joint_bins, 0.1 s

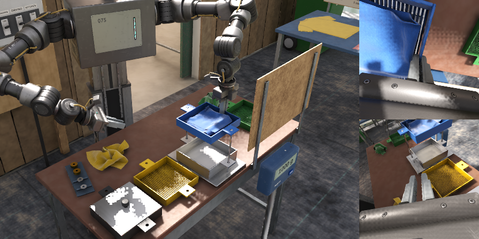R joints 81 53 -102 110 -20 20 63, 492 -126 250, 4 88 -47, 100 -4 0, 12. L joints 105 36 -119 98 -69 12 -11, 532 302 216, -4 -1 -100, -33 94 0, 4. Torso joints 826. Base. Camera 1642 -446 1049, -75 37 -55, 44 90 1

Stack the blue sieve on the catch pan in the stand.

128 128 128 128 128 128 128 27 127 128 128 128 128 128 128 0 128 128 128 128
